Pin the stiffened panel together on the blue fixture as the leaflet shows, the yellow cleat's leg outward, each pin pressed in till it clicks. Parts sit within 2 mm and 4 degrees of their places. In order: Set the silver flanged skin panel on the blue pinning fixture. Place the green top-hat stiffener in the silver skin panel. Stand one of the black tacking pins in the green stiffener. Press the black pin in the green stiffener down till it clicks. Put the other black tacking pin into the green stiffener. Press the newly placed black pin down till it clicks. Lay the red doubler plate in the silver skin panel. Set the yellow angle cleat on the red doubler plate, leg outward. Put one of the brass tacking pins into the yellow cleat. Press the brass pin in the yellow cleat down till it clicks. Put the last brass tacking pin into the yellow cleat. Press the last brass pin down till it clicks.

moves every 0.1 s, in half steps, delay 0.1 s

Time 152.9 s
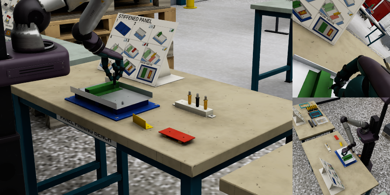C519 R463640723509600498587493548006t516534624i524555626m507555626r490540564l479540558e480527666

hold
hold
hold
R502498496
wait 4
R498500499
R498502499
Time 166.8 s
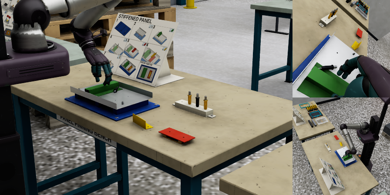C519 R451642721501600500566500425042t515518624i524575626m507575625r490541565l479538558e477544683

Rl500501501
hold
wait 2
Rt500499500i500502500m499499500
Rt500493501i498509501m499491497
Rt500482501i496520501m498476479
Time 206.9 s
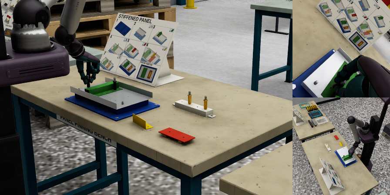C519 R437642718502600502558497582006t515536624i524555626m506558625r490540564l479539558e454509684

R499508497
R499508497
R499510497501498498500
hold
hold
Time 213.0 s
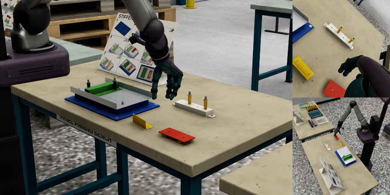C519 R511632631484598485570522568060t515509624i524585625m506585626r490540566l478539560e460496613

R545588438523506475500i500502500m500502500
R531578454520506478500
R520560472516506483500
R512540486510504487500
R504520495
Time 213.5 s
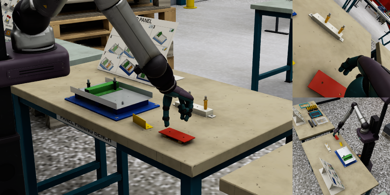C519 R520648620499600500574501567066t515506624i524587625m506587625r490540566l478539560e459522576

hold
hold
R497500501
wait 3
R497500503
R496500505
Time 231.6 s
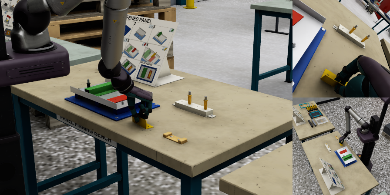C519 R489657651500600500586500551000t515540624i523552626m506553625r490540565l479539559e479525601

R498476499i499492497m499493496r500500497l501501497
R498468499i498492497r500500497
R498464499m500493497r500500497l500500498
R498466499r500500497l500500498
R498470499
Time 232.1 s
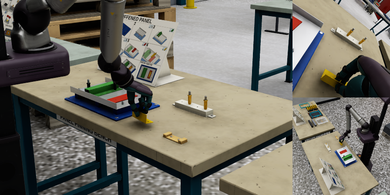C519 R489651650500600500586500551000t515540624i524552625m507553625r490540561l479540555e476519601

Rr500501497l500501498
hold
hold
Rr499501499l500501498
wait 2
R497484503503488499500t502514495r500501499
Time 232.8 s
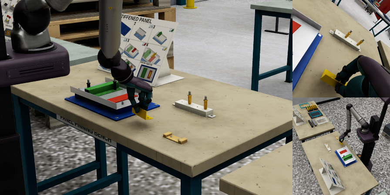C519 R489649650500600500586500551000t515540624i524552625m507553625r490542557l478542551e474515602

R496472505503474499500
R494462510503464497500e457472461
R491460518502458496500e456476460
R488464525502456496500e462484461
R487468532503454499500
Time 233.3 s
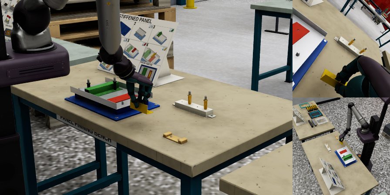C519 R488643652501600502575498566000t515540624i524552625m507553625r490542556l478542551e468511597

R486474535503454499500
R484480539503456499500
R483484541503456497500
R485488543503456497500
R485492543504456500500
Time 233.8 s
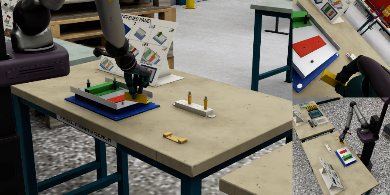C519 R485638660502600503549496587000t515540624i524552625m507553625r490542556l478542551e463512589

R482494544504454500500
R484494545504454500500
R482496544503454499500
R485496543503456499500
R484498545504456500500
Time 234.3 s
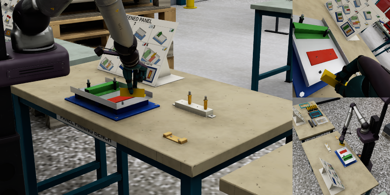C519 R482637670501600506518494598000t515540624i524552625m507553625r490542556l478542551e464524579

R484498545504456500500
R482500544504456500500
R482500544504456500500
R484502545504456502500
R484504545504454502500
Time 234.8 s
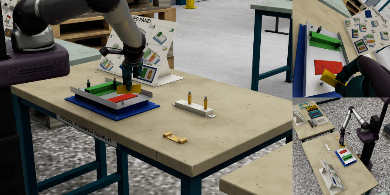C519 R479637679499600508485491598000t515540624i524552625m507553625r490542556l478542551e469541576

R482506544504454502500
R482508544502456501500
R483510543502456501500
R485520537502456501500
R489528528504458502500
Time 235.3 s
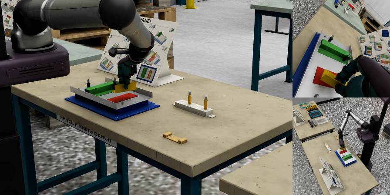C519 R476638689495599509453489588000t515540624i524552625m507553625r490542556l478542551e478553583

R493536517502472501500
R495536507e514538519
R497526501e504528510
Re500516500
hold
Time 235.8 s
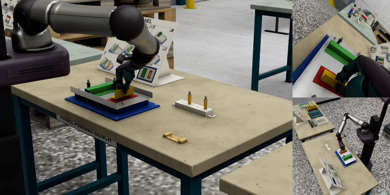C519 R474645693492599509438488577000t515540624i524552625m507553625r490542556l478542551e483562589

Ri498493497
hold
hold
R497504503498498499500
R498508506497498497500
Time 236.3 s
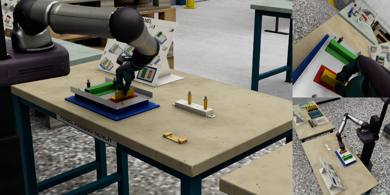C519 R474646693492599509438488577000t515540624i524552625m507553625r490542556l478542551e483563589

R498512506
R499510502t502510496i499495498m499495497
R498506499t501504499i500498499m500498499
Rt500499500i500501500m500501500
Rt500497500i500503500m500503500
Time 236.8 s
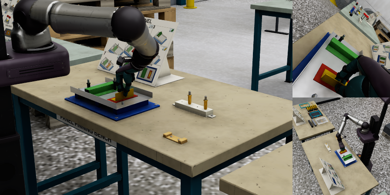C519 R474647693494599508437490577000t515540624i524553625m507553625r490542556l478542551e484563591

Rt500495500i500505500m500505500
Rt500492500i500509500m500508500r500500503l500499504
Rt500495500i500506500m500505500r500499504l500499503
Rr500500505l501498506
Rr500499505l500499503
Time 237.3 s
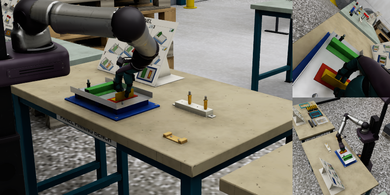C519 R474648693494599508437490577014t515532624i524561625m507561625r490542559l478541554e484563591

Rm499500500r500500503l500500503
Rr500500502l500500502
Rr500500502
hold
Rl501500501
Rr500499501
R498490499
R498474499r500499501
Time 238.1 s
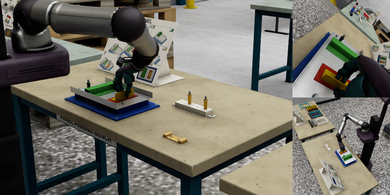C519 R474648693494599508437490577014t515532624i524561625m506561625r490541565l479539559e484563591

R504460500498506499500
R516454498498516499500
R531460498498530499500
R545472495498538499500
R556482495498542499500m500501500
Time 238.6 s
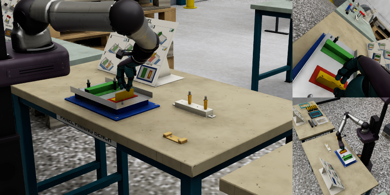C519 R477641693495600507443491582014t515532624i524561625m506561625r490540566l479540559e483557589

R561490494498544499500
R562494495498546499500t500499500i500501500
R562498495498546499500
R562498495498546499500t500498500i500502500m500501500
R561500494496544498500
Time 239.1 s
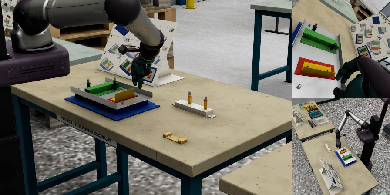C519 R490639692497600507473492596016t515531624i524562625m506562625r490540566l479540559e480549587

R562498495497544497500m500502500
R561500494496544498500i500501500e502454522
R561500494498544499500t500499500i500501500e503452529
R561500494498544499500i500501500e505446541
R563500493498546499500t500498500i500501500m500501500e505438552
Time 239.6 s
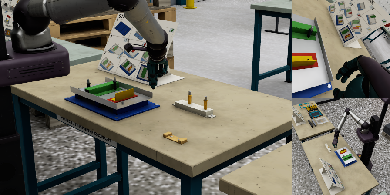C519 R503639691499600505505495600019t515530624i524564625m506564625r490540566l479540559e481540591

R562500495496546498500i500501500e506436565
R562498495496546500500i500502500m500502500e505434573
R562498495497544501500e504436581
R562498495498544499500t500499500e502438591
R562500495498544499500
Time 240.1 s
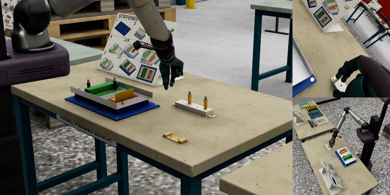C519 R517639690500600503538497592023t515528624i524566625m506566625r490540566l479540559e482527604

R562498495496544498500t500498500i500501500m500501500
R562498495496544500500
R559496494497542501500
R552498495497538501500
R538496496498528499500
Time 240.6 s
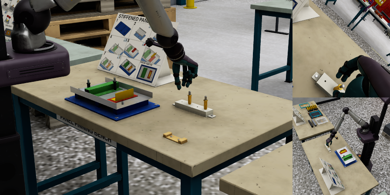C519 R531639689500600501566499575026t515526624i524567625m506567625r490540566l479540559e481517624

R520498498
hold
hold
hold
hold
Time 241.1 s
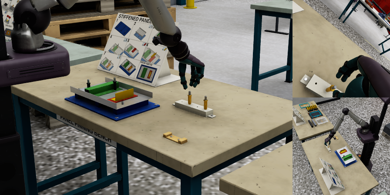C519 R536639688500600500575500567026t515526624i524567625m506567625r490540566l479540559e481515633

R498510499
R498524499
R498540499
R498550499
R499548497
R499540497
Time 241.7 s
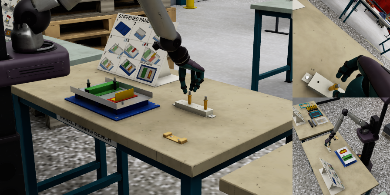C519 R536645689500600500574500567026t515526624i524567625m506567625r490540566l479540559e483519634

hold
R496510498
hold
Rt500504500i500495500m500495500
hold
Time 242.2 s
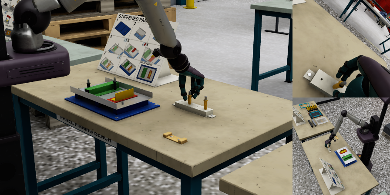C519 R536650688500600500574500567026t515526624i524567625m506567625r490540566l479540559e485523635

Ri500495500m500495500
Rt500503500i500495500m500495500
Rt500503500i500495500m500495500
Rt500503500i500495500m500495500
Rt500503500i500495500m500495500
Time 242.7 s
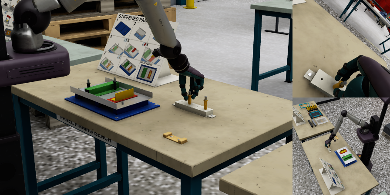C519 R536650688500600500574500567013t515531624i524559625m506559625r490540566l479540559e485523635

Rt500503500i500495500m500495500
Rt500499501i500494500m500500499
Rt500501500i499499500m500499499r500500499
R498498499i499501499l500500499
R498490499t500504499i499500499m500497500r500500498
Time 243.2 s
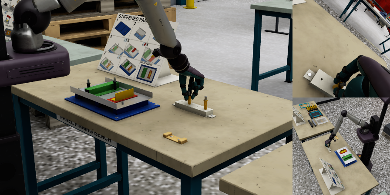C519 R536650688500600500574500567007t515532625i524552626m506556625r490540566l479540559e485523635

R498480499l500500499
R498468499i500498500
R498462499
R498464499m500497499
R499468497
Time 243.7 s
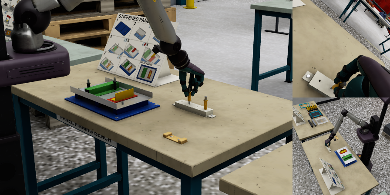C519 R536646688500600500574500567006t515533624i524553625m506555626r490540564l479540558e483520634

R499480497
hold
hold
hold
R496482500
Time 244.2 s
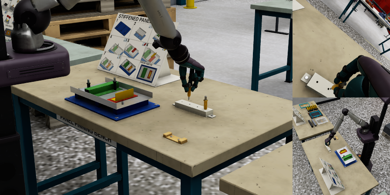C519 R536642688500600500574500567006t515533624i524552625m506555626r490540564l479540558e482517633

R490464503501498498500
R469442507501494498500
R445432512501492498500
R413438518499490497500
R388454526499488497500
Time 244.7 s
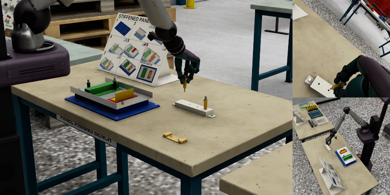C519 R531633690501600501572499569006t515533624i524552625m506555626r490540564l479540558e477511632

R371474532499486497500
R366486532499486497500
R364494533501486498500
R364498533501486498500
R362506532501488498500
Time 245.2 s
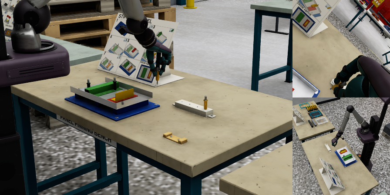C519 R503628697503600501565497576006t515533624i524552625m506555626r490540564l479540558e465498643

R367514530499488497500
R386532525499488497500
R413548518499490497500
R446556510500492500500
R474552505
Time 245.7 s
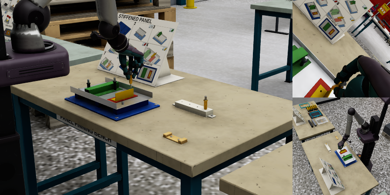C519 R479634703505600501558496581006t515533624i524552625m506555626r490540564l479540558e458496659

R492534499
hold
hold
hold
hold
hold
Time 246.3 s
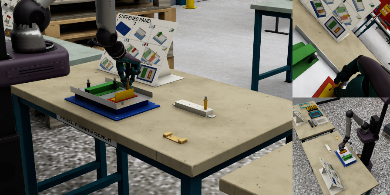C519 R477640703505600501557497582006t515533624i524552625m506555626r490540564l479540558e463502664

hold
R502498496
hold
hold
R499498497
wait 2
R499500497
R499502497
R499504497
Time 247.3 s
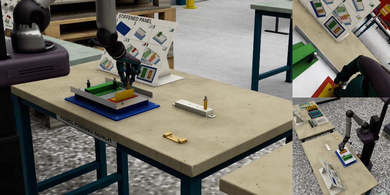C519 R478640703505600501557497582006t515533624i524552625m506555626r490540564l479540558e463502664

R499506497
R499506497
R498506499
R498506499
R498508499
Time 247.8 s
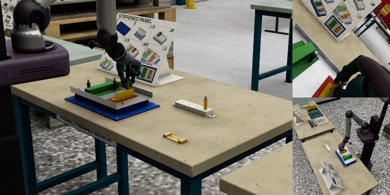C519 R477641703505600501557497582006t515533624i524552625m506555626r490540564l479540558e464504664

R499510497
R499510497
hold
hold
R499500497
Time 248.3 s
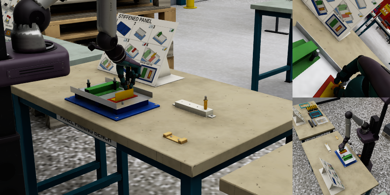C519 R477643703505600501557497582006t515533624i524552625m506555626r490540564l479540558e465505666

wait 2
R499504497t500508498i499497499m500495497l500500499
R499506497t500509497r500501499
R499506497t500503499i500499499m500498499r500500499
Rt500498500i500502500m500502500r500500501l500500501
Rt500496500i500504500m500504500r500500501
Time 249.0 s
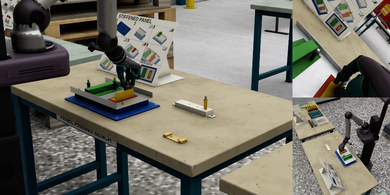C519 R477644703505600501557497582005t515534624i523552625m507555625r490541563l478540557e466507666

Rt500494500i500506500m500505500
Rt500494500i500510500m500508500r500500501
Rt500499500l501500501
Rt500502500r500500501
Rm500501500
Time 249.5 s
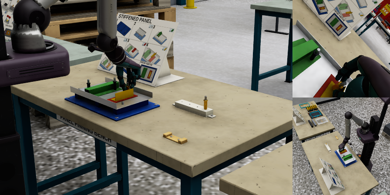C519 R477644703505600501557497582021t515527624i523562625m507563625r490540565l478540558e466507666

R499488497r500500501
R499476497
R501460498
R500450496498500504500
R498454484500500506500
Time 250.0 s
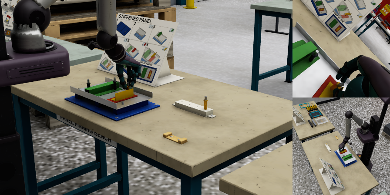C519 R477641703505600501557496582020t515530624i523564625m507564625r490540566l479540559e464504665

R495466470499500508500
R496486468500500506500
R497502475
R497512486
R499516493
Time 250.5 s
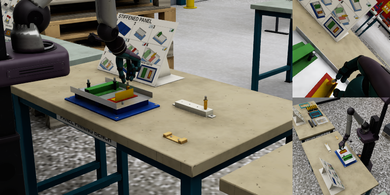C519 R477635698501600500557499582020t515530624i523564625m507564625r490540566l479540559e461498657

R500514496
R499514497
R499518497i501502501
R499518497
Ri501505502
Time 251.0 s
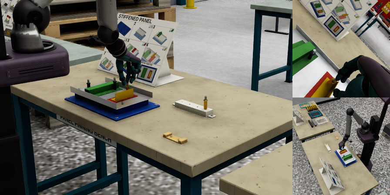C519 R477637698501600501557498582018t515530624i523560624m507564625r490540566l479540559e463500657

Ri501506503
R496516494497500503500i501508503
Ri501509504
Ri501510504
Ri502511504
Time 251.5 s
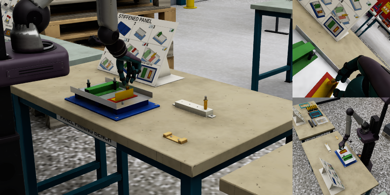C519 R477637699501600502557498582017t515530624i523559624m507564625r490540566l479540559e463500657

R498508495i502512503
R499494493i502512503
R515480489497502501500
R547470480498506499500i501510502
R581470470498508499500i500499499
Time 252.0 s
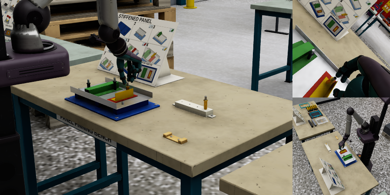C519 R478635698500600501558499582023t515530624i525571628m507564625r490540566l479540559e462498655

R605480460500510500500i499494498
R618490455500510500500t500499500i499494498
R623498453500512500500
R625500453500512500500t500498500m500501500
R625500453500512500500t500499500
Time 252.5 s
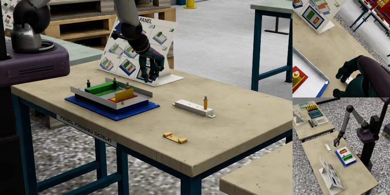C519 R502632690500600500564500577021t515529624i524565625m507564625r490540566l479540559e466499641

R625502453500512500500t500499500i500501500m500501500
R625504453501512498500
R625508453501512498500t500499500m500501500
R624512455501512498500
R617518457500510500500t500499500i500501500m500502500
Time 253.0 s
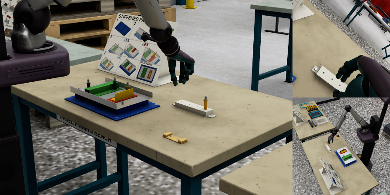C519 R529634680500600500570500571024t515528624i524566625m507566625r490540566l479540559e475509623

R604522462500510500500
R584524469501508498500
R560522479501506498500
R536516486
R516508492
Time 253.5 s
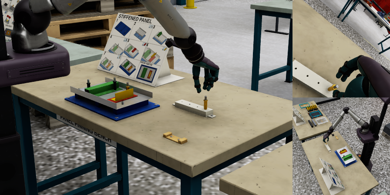C519 R548638673500600500574500567026t515527624i524567625m507568626r490540566l479540559e482524611

R505502498
hold
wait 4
R496498500
R495498502
hold
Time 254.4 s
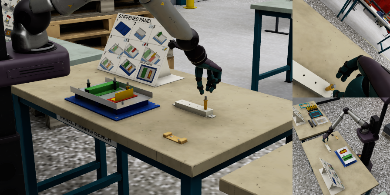C519 R550639673500600500575500567026t515527624i524567625m507568626r490540566l479540559e483526611

hold
hold
R498510499
R498522499
R498540499
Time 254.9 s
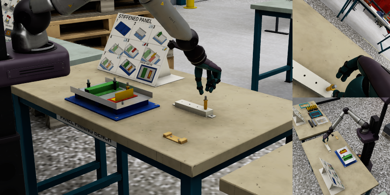C519 R549640673500600500575500567026t515527624i524567625m507568626r490540566l479540559e483526611

R498550499
R498548499
R498538499
R498522499
hold
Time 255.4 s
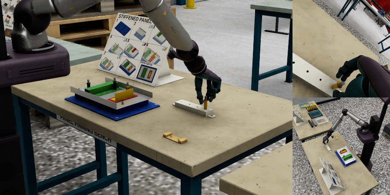C519 R550649673500600500575500567026t515527624i524567625m507568626r490540566l479540559e486532613

R498502499
Rt500505500i500495500m499494500
hold
Rt500505500i500495500m500494500
Rt500504500i500495500m500494500
